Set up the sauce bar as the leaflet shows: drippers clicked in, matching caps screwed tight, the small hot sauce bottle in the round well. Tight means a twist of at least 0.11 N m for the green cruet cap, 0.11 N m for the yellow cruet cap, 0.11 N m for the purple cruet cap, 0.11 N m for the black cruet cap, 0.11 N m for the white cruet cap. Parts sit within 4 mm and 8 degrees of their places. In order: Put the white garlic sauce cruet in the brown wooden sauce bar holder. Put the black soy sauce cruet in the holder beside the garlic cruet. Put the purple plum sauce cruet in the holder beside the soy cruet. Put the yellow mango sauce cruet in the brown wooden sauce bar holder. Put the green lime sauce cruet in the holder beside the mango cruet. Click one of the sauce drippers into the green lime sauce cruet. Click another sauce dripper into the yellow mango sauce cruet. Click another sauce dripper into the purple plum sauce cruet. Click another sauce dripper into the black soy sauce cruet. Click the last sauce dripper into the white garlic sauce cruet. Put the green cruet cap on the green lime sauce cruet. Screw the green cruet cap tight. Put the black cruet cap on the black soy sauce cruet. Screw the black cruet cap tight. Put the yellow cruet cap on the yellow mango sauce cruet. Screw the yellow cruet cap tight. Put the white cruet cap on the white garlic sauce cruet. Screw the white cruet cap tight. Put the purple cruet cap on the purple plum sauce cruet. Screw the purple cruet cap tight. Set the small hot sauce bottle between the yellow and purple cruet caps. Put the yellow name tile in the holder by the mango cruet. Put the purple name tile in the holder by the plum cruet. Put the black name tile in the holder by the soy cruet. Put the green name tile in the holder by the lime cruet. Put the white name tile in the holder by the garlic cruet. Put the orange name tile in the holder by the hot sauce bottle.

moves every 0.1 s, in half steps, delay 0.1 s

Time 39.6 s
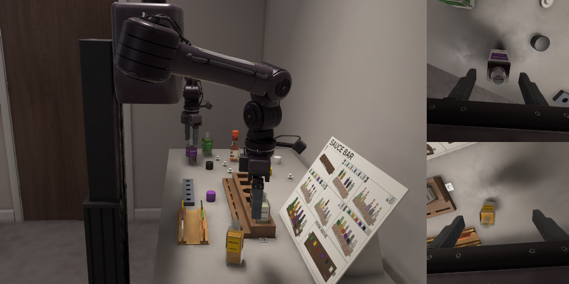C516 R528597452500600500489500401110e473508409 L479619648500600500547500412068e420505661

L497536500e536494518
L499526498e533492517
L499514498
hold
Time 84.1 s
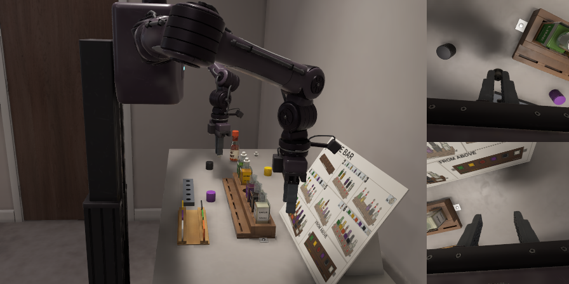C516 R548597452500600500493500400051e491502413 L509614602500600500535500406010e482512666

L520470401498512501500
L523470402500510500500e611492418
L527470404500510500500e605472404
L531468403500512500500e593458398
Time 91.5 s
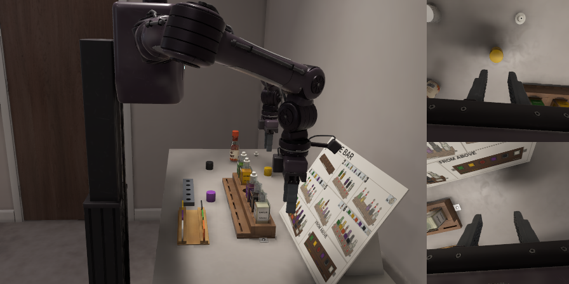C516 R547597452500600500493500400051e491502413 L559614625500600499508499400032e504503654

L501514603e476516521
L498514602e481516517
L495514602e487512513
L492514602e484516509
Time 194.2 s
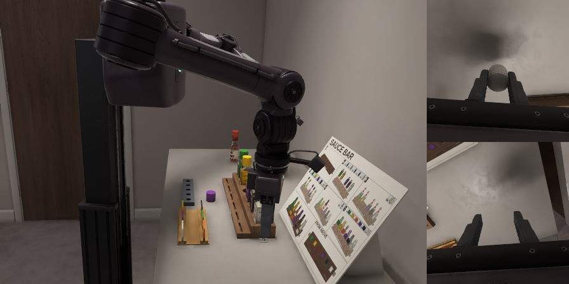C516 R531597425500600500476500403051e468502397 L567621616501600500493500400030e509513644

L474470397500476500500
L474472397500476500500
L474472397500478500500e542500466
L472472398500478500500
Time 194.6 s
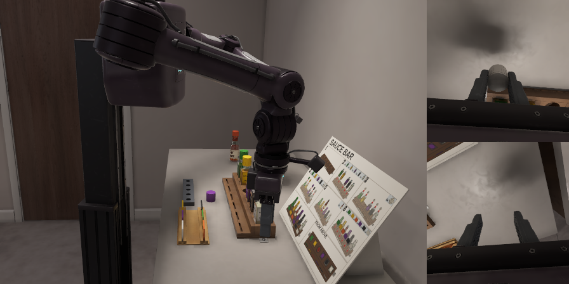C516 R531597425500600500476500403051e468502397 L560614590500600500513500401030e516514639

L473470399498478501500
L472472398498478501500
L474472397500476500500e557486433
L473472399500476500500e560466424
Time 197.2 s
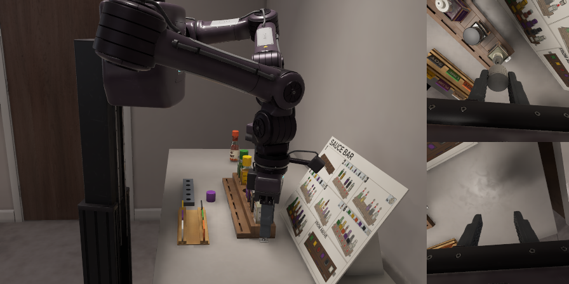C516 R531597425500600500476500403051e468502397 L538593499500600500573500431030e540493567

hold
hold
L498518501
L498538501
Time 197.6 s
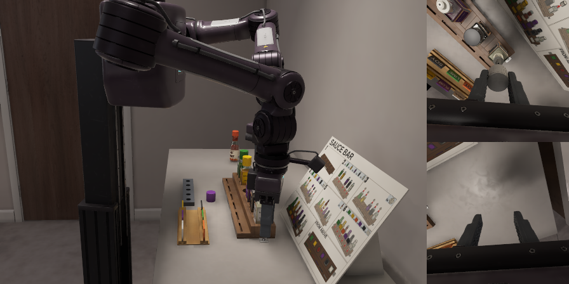C516 R531597425500600500476500403051e468502397 L539595500500600500573500431030e540494567

L498544504
L498542504
L497538502
L497528502
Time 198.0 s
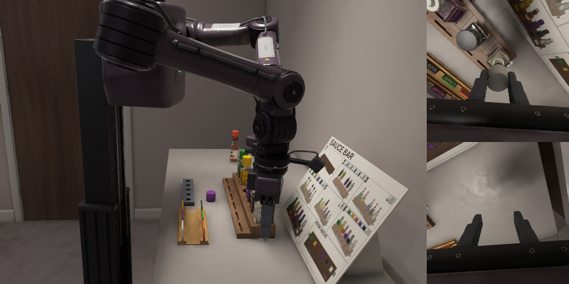C516 R531597425500600500476500403051e468502397 L539603500500600500573500431030e540499566

L497514502
hold
hold
L500502503500460500500
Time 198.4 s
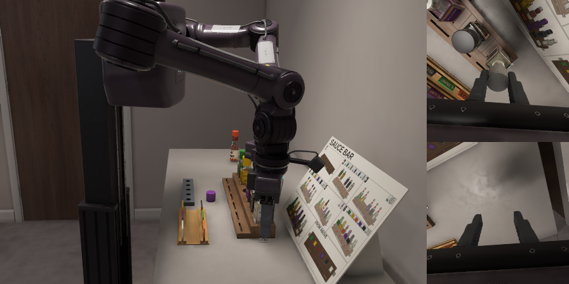C516 R531597425500600500476500403051e468502397 L539606500500600500573500431030e540501565

L500506503500422500500
L498508504500412500500e501528504
L497506502500412500500
L498504501500410500500
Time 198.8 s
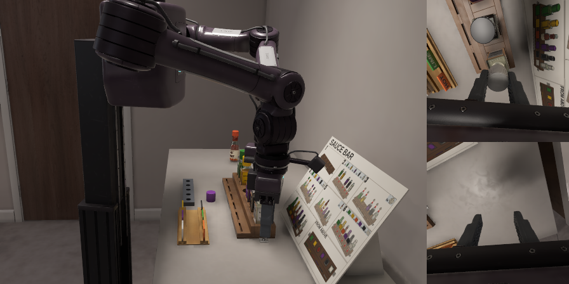C516 R531597425500600500476500403051e468502397 L539608500500600500599500488030e540508567

L497504502500410500500
L498504504500410500500
L497506502500410500500e498516497
L497508502500410500500e498504494
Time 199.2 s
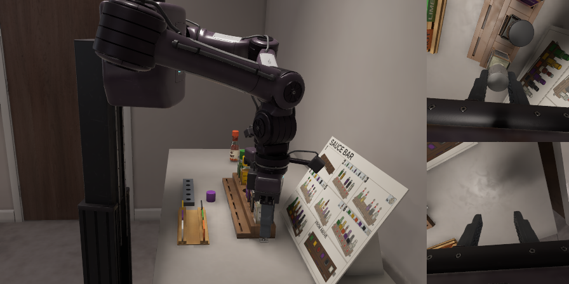C516 R531597425500600500476500403051e468502397 L539609500500600500588500547030e540514569

L498506501500416500500e498510497
L495504504500448500500
L497504502500478500500
hold
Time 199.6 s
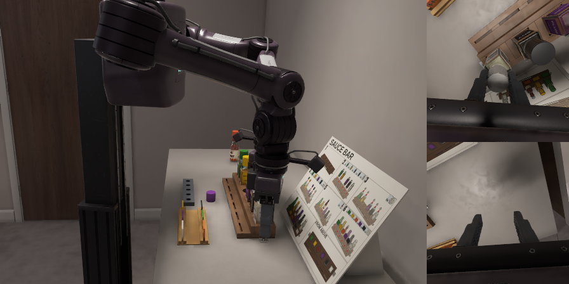C516 R531597425500600500476500403051e469501397 L539610500500600500557500582031e540515569

hold
L497504502500546500500
L497504502500594500500
L497504502500612500500e500468487
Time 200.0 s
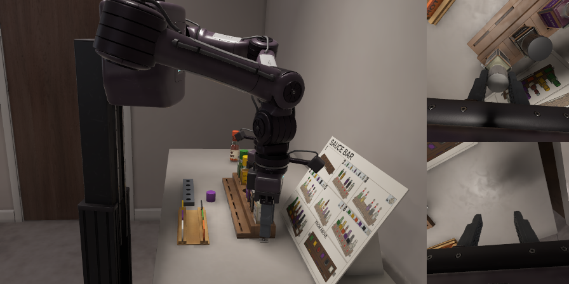C516 R531597425500600500476500403051e469501397 L539610500500600500574500567030e540514568

L497504502500614500500
L497504502500616500500e497462480
L497504502500616500500
L497504502500616500500
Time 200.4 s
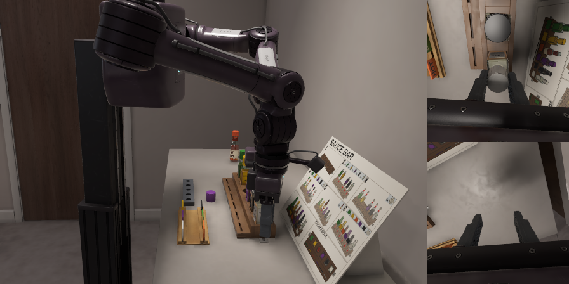C516 R531597425500600500476500403051e468502397 L539610500500600500599500488030e540506565

L497504502500616500500
L497504502500616500500e491462474
L497504502500616500500
L497504502500616500500e493482485
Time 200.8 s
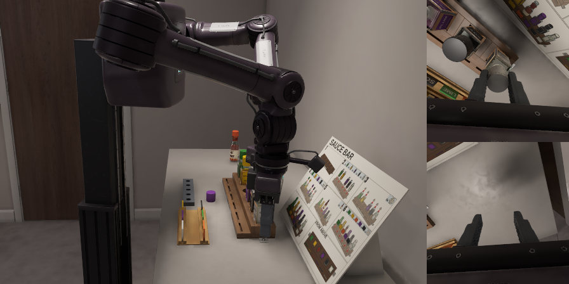C516 R531597425500600500476500403051e469502397 L539610500500600500555500417030e539498561

L497504502500616500500e498498494
L497504502500616500500e499504496
L495504504500616500500e498500494
L495504504500616500500e498500494
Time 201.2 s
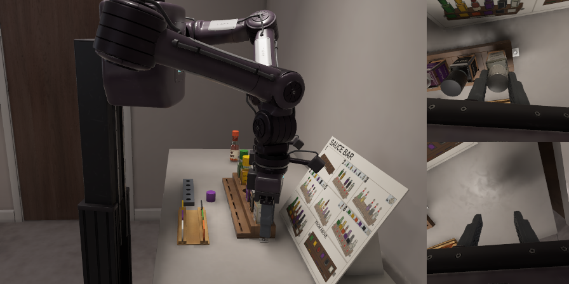C516 R531597425500600500476500403051e469502397 L539610500500600500462500407030e538495560

L495504504500616500500e500510497
L495504504500616500500e500508497
L495504504500616500500e499504496
L495504504500616500500e499506496
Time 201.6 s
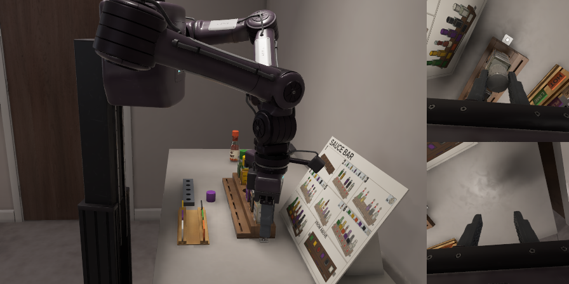C516 R531597425500600500476500403051e469501397 L539610500500600500409500459030e538495560

L497504502500616500500e499506496
L498504504500616500500e499506496
L496504505500616500500e500512497
L495504504500616500500e499504496
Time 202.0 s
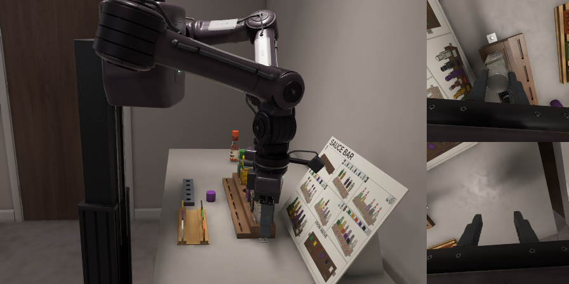C516 R531597425500600500476500403051e469502397 L539610500500600500410500543030e538495559

L498504504500614500500e498500494
L497504502500616500500
L497504502500608500510
L498504504500568500500
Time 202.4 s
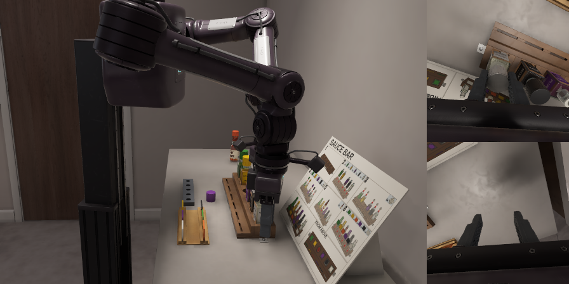C516 R531597425500600500476500403051e469502397 L539611500500600500473500596030e537494558

hold
hold
hold
L497498502
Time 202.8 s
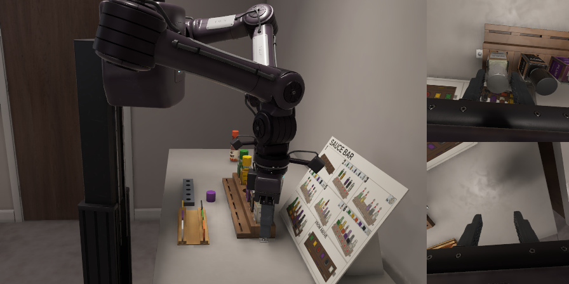C516 R531597425500600500476500403051e469502397 L539611500500600500492500600040e536491556

L495498504499494498500
L497498502499454498500
L497498502500410500500
L498498501500390500500
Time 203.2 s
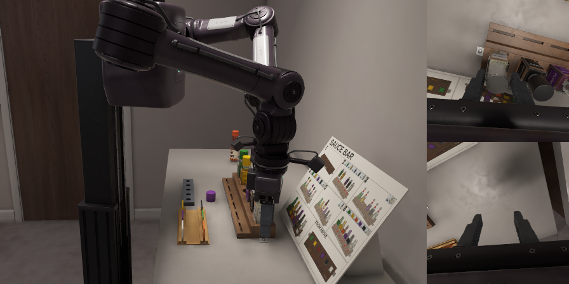C516 R531597425500600500476500403051e468502397 L539611500500600500468500595040e537493557

L500500503500388500500
L500500503500388500500
L497498502500388500500
L497498502499388498500
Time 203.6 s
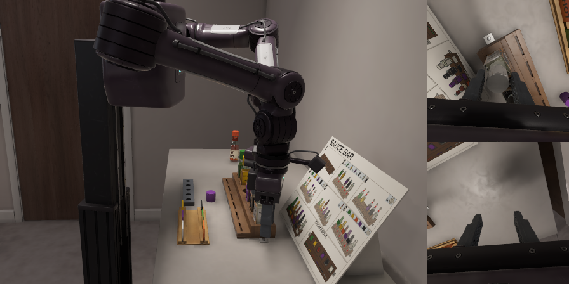C516 R531597425500600500476500403051e469502397 L539611500500600500407500537040e539501562

L497498502499388498500
L497500502500388500500
L500500503500388500500
L498498501500386500500
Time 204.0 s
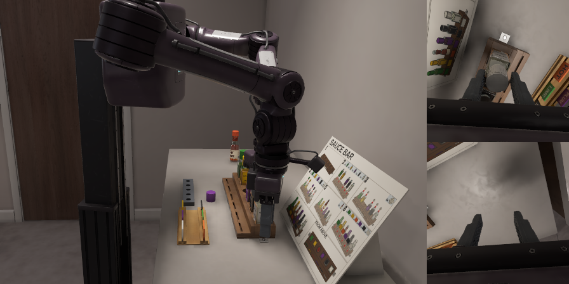C516 R531597425500600500476500403051e468502397 L539611500500600500417500444040e540512567

L497498502500386500500e498528507
L498500504500388500500e498510501
L497498502500388500500e499498496
L497498502500388500500e499502496
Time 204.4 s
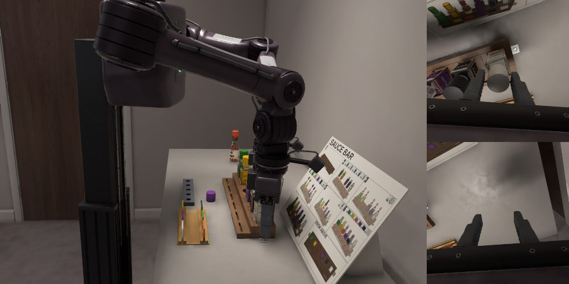C516 R531597425500600500476500403051e468501397 L539611500500600500478500402040e540515569

L497498502500388500500e499502496
L498498501500388500500e499502496
L498498501499388498500e500498493
L497500502500388500500e499500496
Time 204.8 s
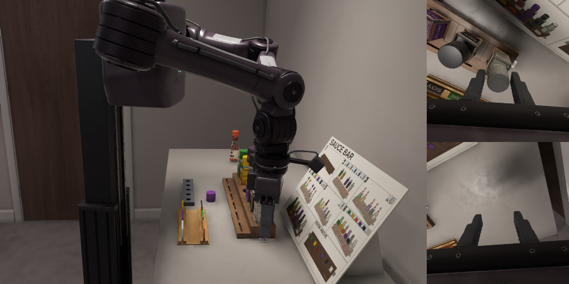C516 R531597425500600500476500403051e468502397 L539611500500600500560500420040e540515569

L497498502500388500500e499504498
L497498502500388500500e499500496
L498498504500388500500e500496493
L500498503500386500500e499498496
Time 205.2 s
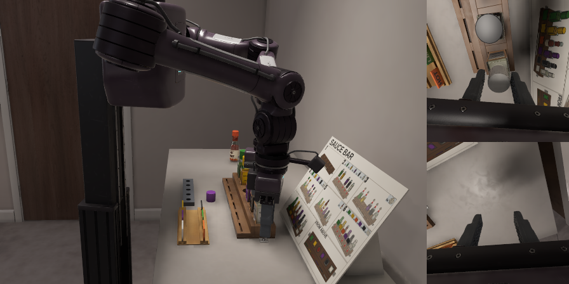C516 R531597425500600500476500403051e468502397 L539611500500600500600500493040e540515569

L498500501500388500500e499498498
L497500502500388500500e499502498
L497498502500396500460
L497498502500436500500
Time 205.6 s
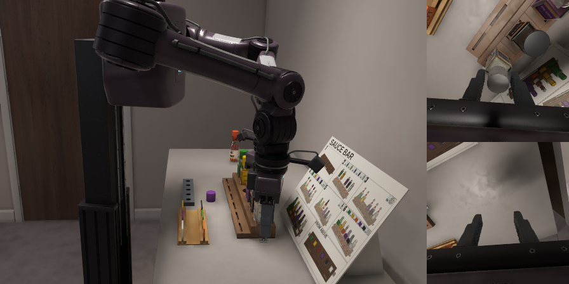C516 R531597425500600500476500403051e468502397 L539611500500600500570500571040e540515568

L500498503500478500500
hold
hold
L497500502
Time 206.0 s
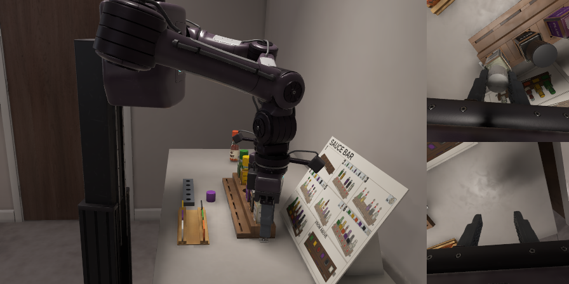C516 R531597425500600500476500403051e468502397 L539611500500600500556500583030e540517569

hold
hold
L497500502500548500500
L497502502500596500500e501472489
L497502502500610500500
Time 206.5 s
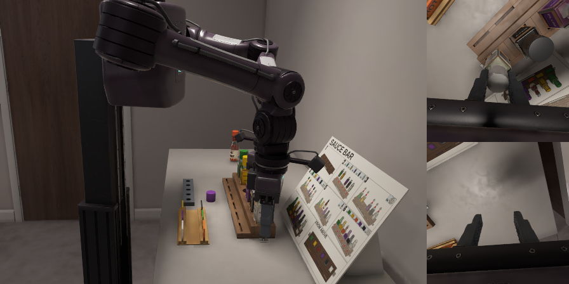C516 R531597425500600500476500403051e468502397 L539611500500600500575500566030e540516569

L497502502500612500500
L497502502500614500500e498462481
L497502502500614500500
L497502502500612500500
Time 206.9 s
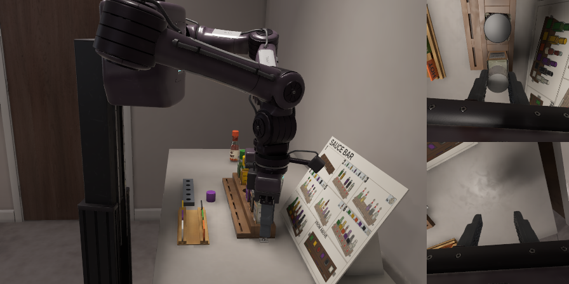C516 R531597425500600500476500403051e469501397 L539611500500600500597500476030e540506565

L497502502500612500500
L497502502500612500500e493462478
L497502502500614500500
L497502502500614500500
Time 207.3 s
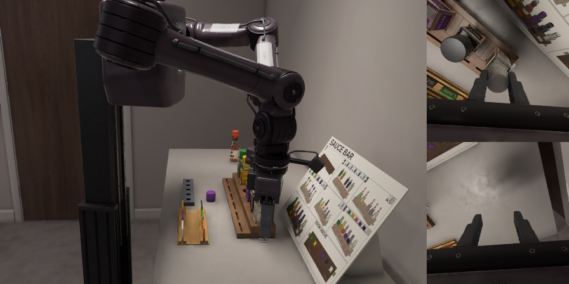C516 R531597425500600500476500403051e469501397 L539611500500600500545500411030e538498561

L495502504500612500500e495492486
L495502504500612500500e498502494
L496502505500614500500e500504500
L496502505500614500500e501508502
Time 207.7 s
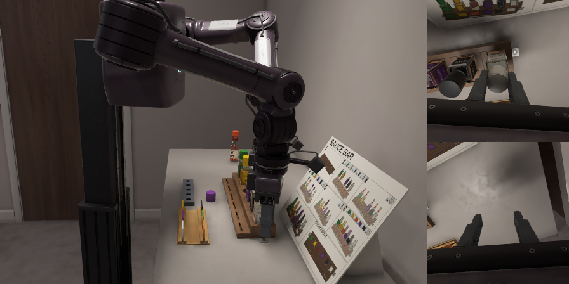C516 R531597425500600500476500403051e469501397 L539611500500600500472500404030e538496560

L498502504500612500500e499504496
L498502504503612500500e497502490
L497502502502614499500e499506496
L496502505502612499500e499506496
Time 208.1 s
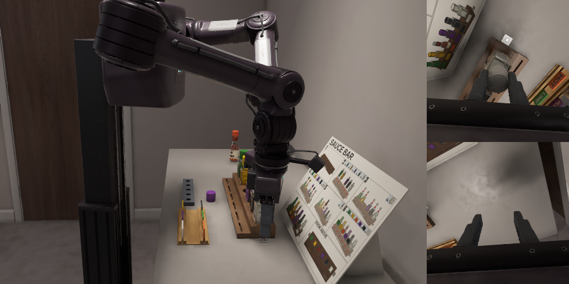C516 R531597425500600500476500403051e468502397 L539611499500600500408500460030e538496560

L498502504500612500500e499506496
L498502504500612500500e499502496
L498502504502612499500e497504490
L498502504502612499500e499504496
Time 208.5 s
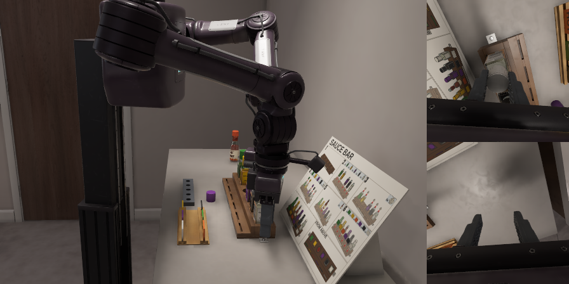C516 R531597425500600500476500403051e469502397 L539611500500600499410500543030e538496560

L498502504502614499500
L498502504500614500500
L498502504500606500510
L498502504502564499500
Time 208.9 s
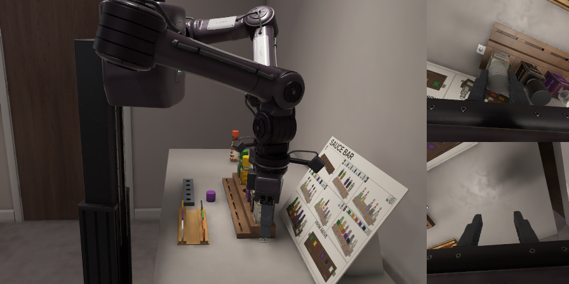C516 R531597425500600500476500403051e469502397 L539611500500600500474500597030e537493557

L498502504502522499500
hold
hold
hold
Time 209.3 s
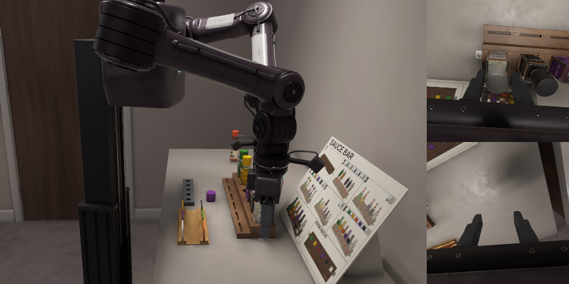C516 R531597425500600500476500403051e469502397 L539612500500600500493500600040e535490555

L498498501499492498500
L497498500499452498500
L498498501500412500500
L500498503498396501500
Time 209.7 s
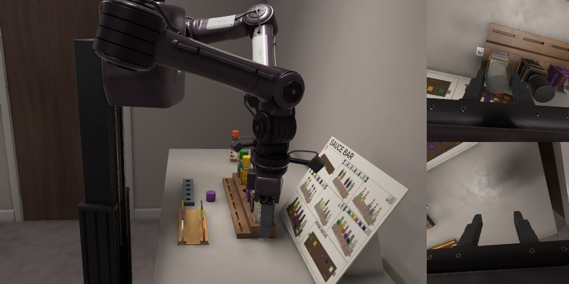C516 R531597425500600500476500403051e468502397 L539612500500600500459500591040e537493557

L498498504498392501500
L498498504500392500500
L498498501500392500500
L498498501500392500500
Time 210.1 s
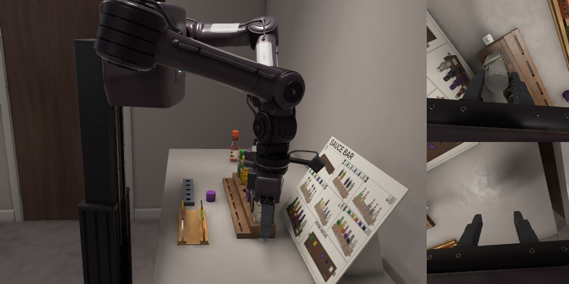C516 R531597425500600500476500403051e469502397 L539612500500600500409500541040e539500562

L497498502500392500500
L497500502500392500500
L497500502500400500460
L500498503502438499500
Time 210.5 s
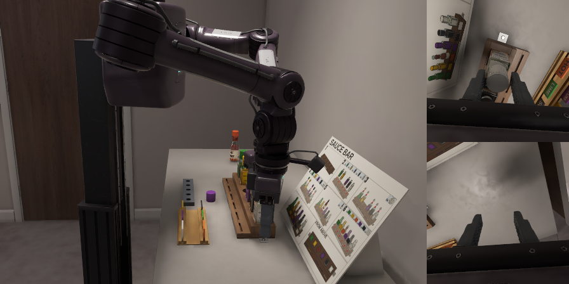C516 R531597425500600500476500403051e468502397 L539612500500600500408499461040e540508566

L500498503502478499500
hold
hold
hold
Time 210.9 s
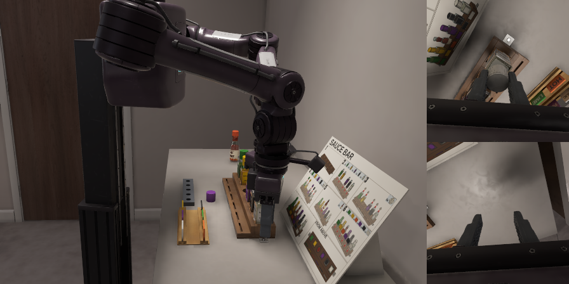C516 R531597425500600500476500403051e468502397 L539611500500600501417500445030e540511566

hold
hold
L497500502497546500500
L497502502498592501500
L496502501500608500500
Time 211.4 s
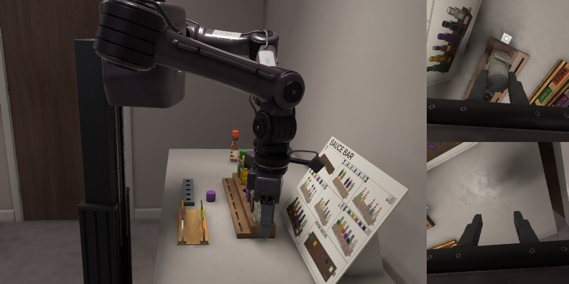C516 R531597425500600500476500403051e468502397 L539611500500600500403500476030e540508565

L497502502500610500500
L497502502500610500500
L497502502500608500500
L497502502501608502500
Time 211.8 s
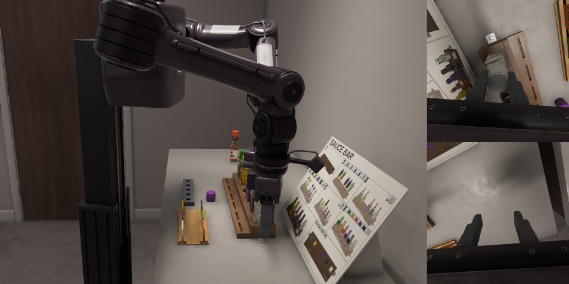C516 R531597425500600500476500403051e469502397 L539612500501600500412501547030e539502563

L497502502501610502500
L495502504501610502500
L495502504500602500500
L497502502500568500500
